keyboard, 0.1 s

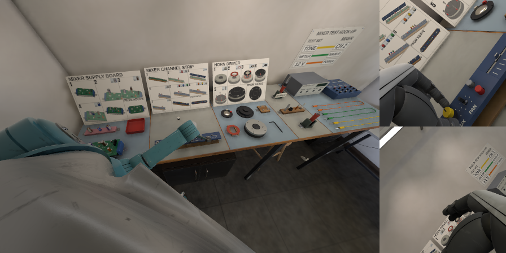R 478 192 83, -82 -10 57, 57 -2 82, 96, tips 15 -12 123, 21 106 124, 4 106 125. L 11 578 413, -3 100 4, -6 4 -100, 11, tips 16 -29 124, 16 -64 126, 6 -45 64. Base. Head 35 50. Camera 640, 0 77 64, 100 0 0

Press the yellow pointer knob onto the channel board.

L> r1 x1 index -1 -1 0 middle 0 1 3
